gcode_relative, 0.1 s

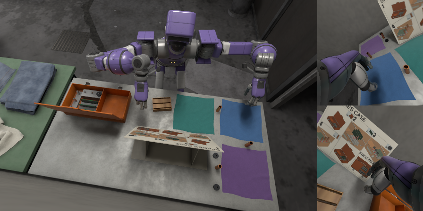R 467 -188 172, 0 0 -100, 100 -8 0, 32, tips 15 23 124, 24 70 125, 7 71 125, -10 41 66. L 436 382 151, -1 0 -100, -100 0 1, 47, tips 15 -16 124, 24 -77 126, 6 -79 125, -10 -40 66. Base. Camera 892 -124 955, -46 1 -89, 1 100 1

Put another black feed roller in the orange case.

T2 G91 G1 X13.6 Y-9.4 Z-1.1 A0.5 B0.0 C-0.8 S43.7
T2 M100 (thumb) 0.0 -2.5 0.0
T2 M100 (middle) 0.0 1.7 0.0
